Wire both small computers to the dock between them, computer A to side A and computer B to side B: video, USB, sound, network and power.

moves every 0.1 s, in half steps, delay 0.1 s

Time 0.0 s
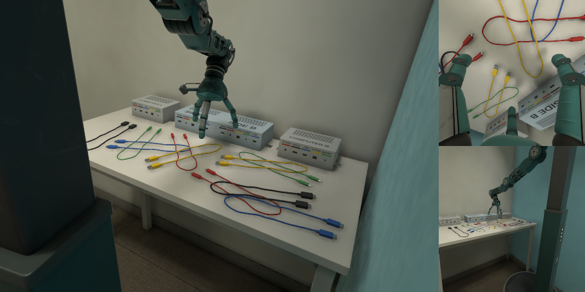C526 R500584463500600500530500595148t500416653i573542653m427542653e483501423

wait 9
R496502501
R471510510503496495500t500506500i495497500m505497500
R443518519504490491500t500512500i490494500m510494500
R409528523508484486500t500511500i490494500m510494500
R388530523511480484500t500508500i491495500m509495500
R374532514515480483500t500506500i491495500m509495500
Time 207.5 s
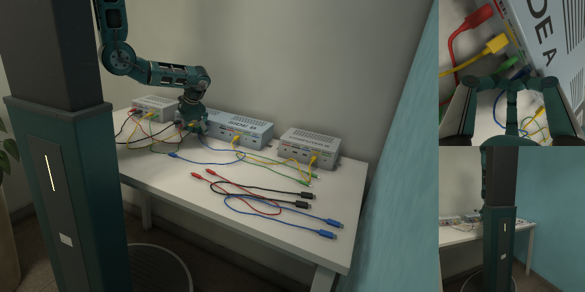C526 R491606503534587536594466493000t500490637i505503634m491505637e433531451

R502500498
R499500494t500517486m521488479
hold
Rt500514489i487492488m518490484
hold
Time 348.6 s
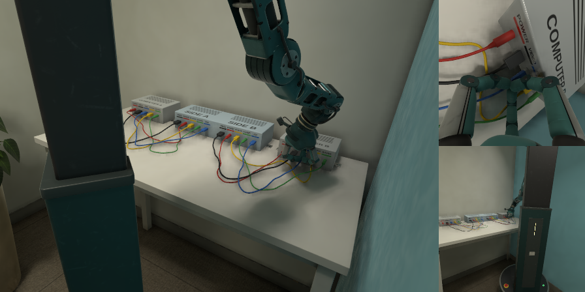C526 R576606451527590534596471501001t500489637i505503634m491505636e531520395

hold
hold
R508498513506498497500t500512491i489494491m515492489
R514496518511498494500t500516487i485491485m519489483
R516496519513500492500i484491485m520488482
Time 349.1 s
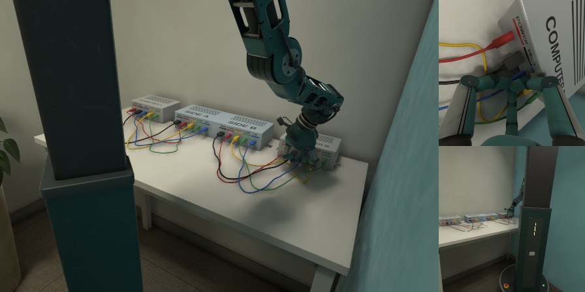C526 R576606452527589536596471501001t500489637i505503634m491505636e531520396

R519494523513502492500t500517487
R520494529
R522492532t500517486
R519494527i484491484
R519494525
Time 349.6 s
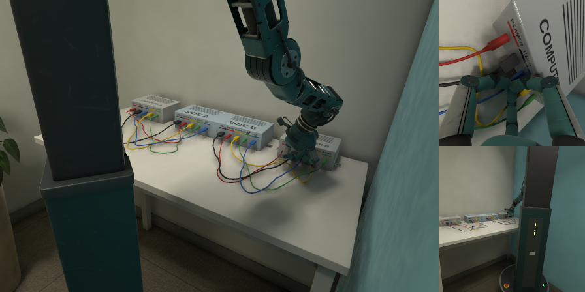C526 R577606453529587540595469499001t500490637i504502634m491505636e531520395

R513496516
R505496505
R502498500
R499498496
R497498494
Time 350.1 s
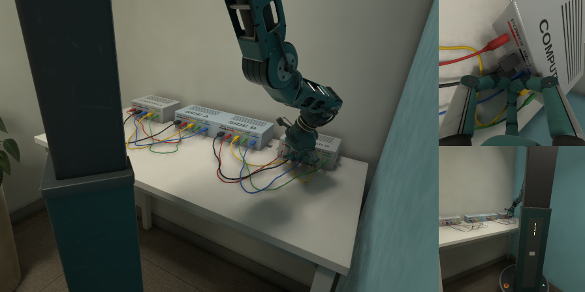C526 R577605453530586541594467499001t500490637i504502634m491505636e529522393

hold
R499500496t500517486m521488481
R499502496500500500500
hold
Rm521488481
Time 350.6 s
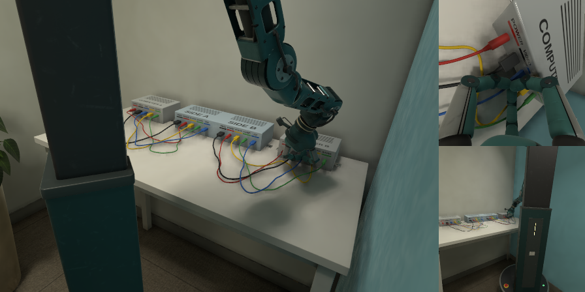C526 R577605453531586542594467499000t500490638i504502634m491505636e528522393

Rt500512490i489494489m515491487
Rt500501495i501501497m504498495
Rt500494499i510506502m495503500
Rt500492499i511506502m493504500
Rt500492501m492504502
R498500498t500494501m494503502
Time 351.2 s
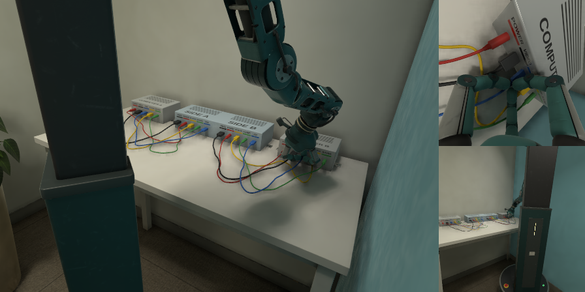C526 R577605453531586542594467499011t500486635i511507635m488507635e528522392

Rt500495501
R498500500t500496501i502501501m497502501
R495496495t500497502i502501501m498501501
R492490487t500496502i504502502m497502501
R485476476i503502501m499500500
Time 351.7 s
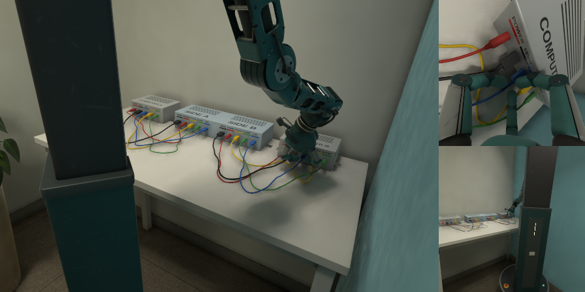C526 R577605452531586542594467499021t500481636i515508636m483510637e527523392

R482462471t500495501i504502500m499501500
R478464461t500493500i507504500m495503500
R475472456t500490500i511506500m490506500
R472466450503502495500
R469450445507504493500
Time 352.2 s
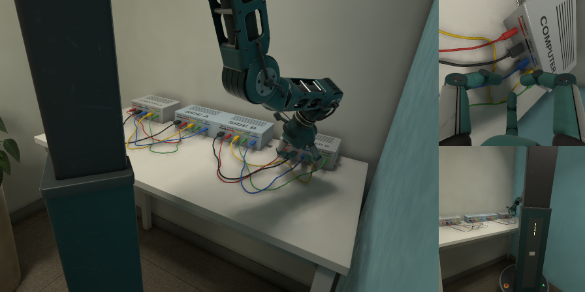C526 R572598444531586541594467499038t500471637i523513637m477513637e518528383

R466438439508506490500m498501500
R464430438508508488500
R464426438510510488500
R464424438510510488500
R466430441508508488500
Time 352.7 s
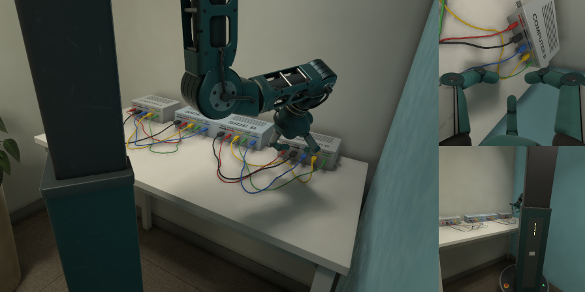C526 R563581429540580545591459491049t500467637i528516637m472516637e498531370

R472440450504506491500
R481456465
R488470478
R496486489
R499496496
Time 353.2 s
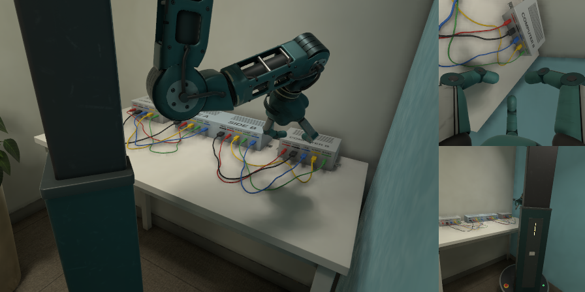C526 R557567417547575546588454485049t500467637i528516637m472516637e485530365

hold
R500500500
hold
hold
hold
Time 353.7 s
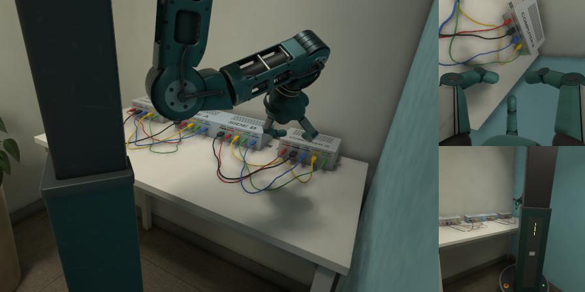C526 R557567417547575546588454486049t500467637i528516637m472516637e485530365

hold
hold
hold
hold
hold
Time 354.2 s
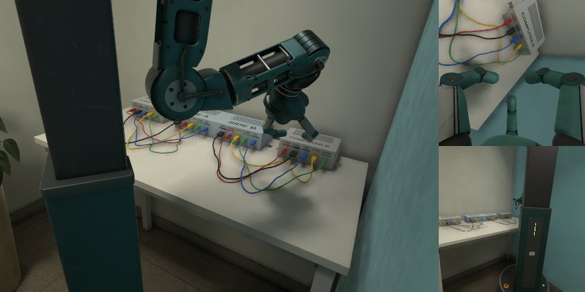C526 R557567417547575546588454485049t500467637i528516637m472516637e485530365

done
